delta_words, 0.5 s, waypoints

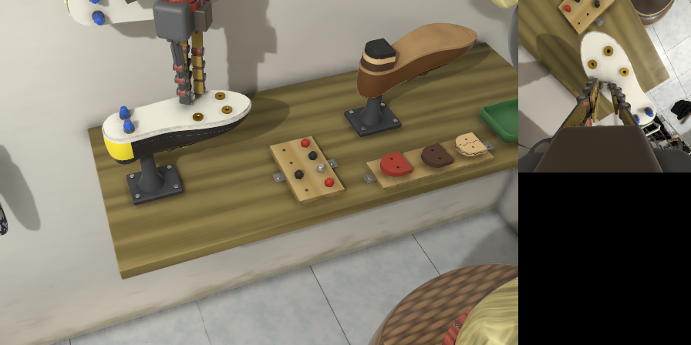R -115 596 768, 0 100 0, -26 0 -96, 23. Camera 787, 1 72 69, 100 -1 0

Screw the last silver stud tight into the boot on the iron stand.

R right 1 up 4 near 1 ccw 2 close 1
